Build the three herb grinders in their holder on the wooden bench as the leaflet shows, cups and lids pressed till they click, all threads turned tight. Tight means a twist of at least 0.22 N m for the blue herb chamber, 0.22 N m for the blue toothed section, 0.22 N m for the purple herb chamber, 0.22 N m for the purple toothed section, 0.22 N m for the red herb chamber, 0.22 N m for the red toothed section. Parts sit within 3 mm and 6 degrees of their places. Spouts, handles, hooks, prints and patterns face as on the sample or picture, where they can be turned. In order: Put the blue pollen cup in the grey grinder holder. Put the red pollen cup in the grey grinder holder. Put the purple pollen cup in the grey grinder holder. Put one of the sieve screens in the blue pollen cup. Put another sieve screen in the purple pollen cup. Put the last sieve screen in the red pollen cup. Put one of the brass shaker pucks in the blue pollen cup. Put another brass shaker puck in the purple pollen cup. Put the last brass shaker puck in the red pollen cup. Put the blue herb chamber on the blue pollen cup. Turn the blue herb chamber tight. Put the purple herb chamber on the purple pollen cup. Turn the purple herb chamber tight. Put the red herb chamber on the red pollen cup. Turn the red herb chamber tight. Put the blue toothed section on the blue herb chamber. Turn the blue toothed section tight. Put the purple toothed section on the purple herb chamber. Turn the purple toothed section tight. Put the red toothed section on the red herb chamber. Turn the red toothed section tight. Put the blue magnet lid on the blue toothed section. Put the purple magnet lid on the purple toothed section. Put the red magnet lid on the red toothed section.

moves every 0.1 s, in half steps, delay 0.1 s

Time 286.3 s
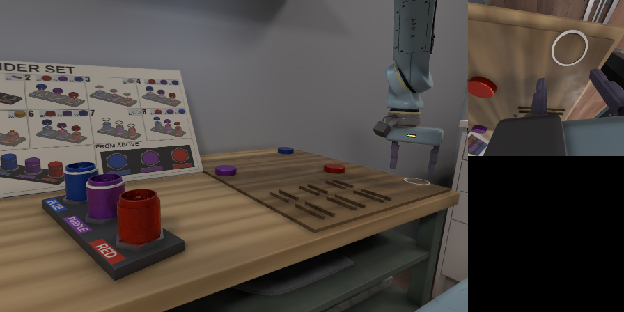C512 R595541426500600500578500438062e569429378

R525502509
hold
R500500500
hold
R500502500
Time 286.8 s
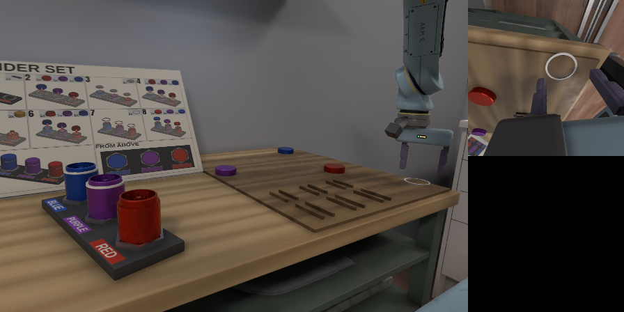C512 R600541428500600500579500438062e574431381

R498510502
R497520504
R497522504
R500520502
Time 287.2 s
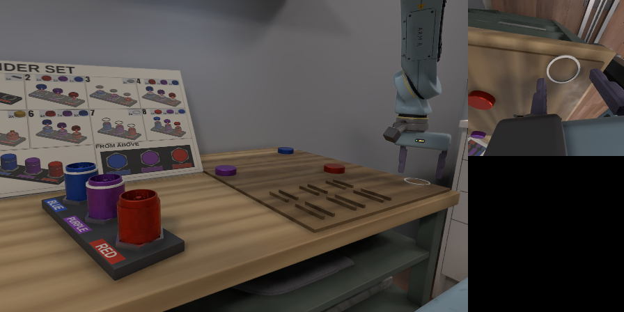C512 R600544429500600500579500438062e573432382

R500520500
R500516500
R500510500
hold
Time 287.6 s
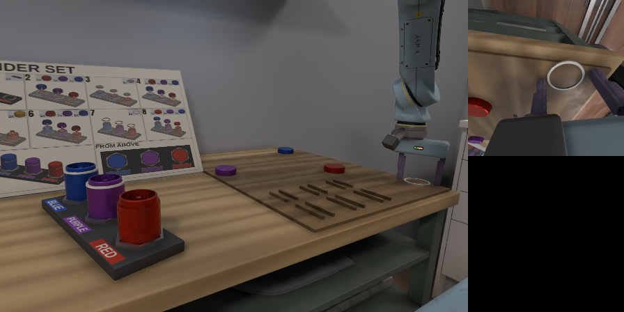C512 R600548429500600500579500438062e574435384

hold
R500500500
R500500500500498500479
R502500498
R503500496500500500500
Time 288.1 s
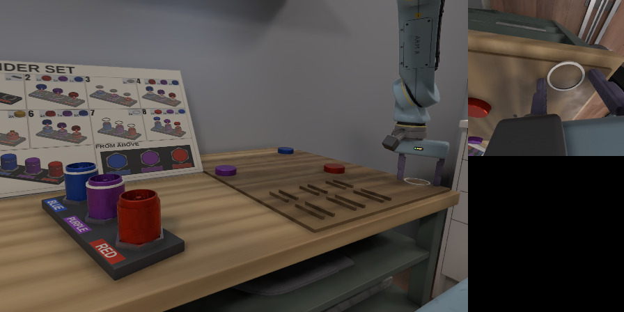C512 R600548429500600500579500439057e574435385

hold
hold
hold
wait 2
R500498500
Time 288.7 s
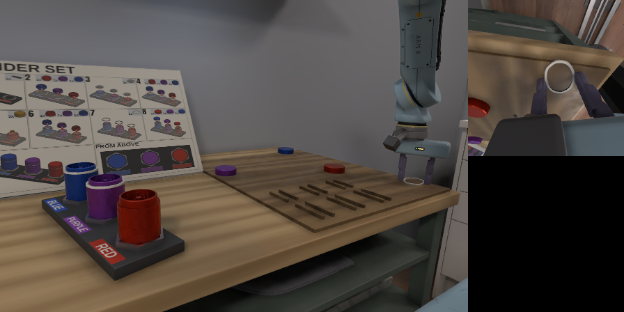C512 R600548428500600500579500439041e574435384

R500490500
R500480500
R500470500
R500468502
